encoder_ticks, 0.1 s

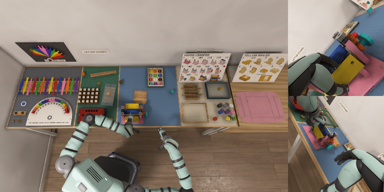R joints 51 84 -31 116 110 -72 24, 487 -270 198, 0 0 -100, 77 64 0, 69, tips 13 -1 105, 20 80 105, 5 80 105. L joints 95 26 -91 96 78 -114 154, 540 4 84, 19 8 -98, -92 -34 -21, 43, tips 14 -11 104, 20 -66 105, 5 -66 105. Torso joints 219. Base. Camera 286 -206 1420, 34 13 -93, 37 -93 0
2629,2999,1694,3364,3295,1231,2325,69,13,-1,105,20,80,105,5,80,105,3123,2338,1014,3137,2939,752,3798,43,14,-11,104,20,-66,105,5,-66,105,219,0,0,2048

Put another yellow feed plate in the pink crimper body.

2629,2999,1694,3363,3295,1230,2325,69,13,-2,105,20,80,105,5,80,105,3116,2335,1011,3130,2928,760,3795,28,14,-33,100,19,-55,103,5,-56,103,219,0,0,2048
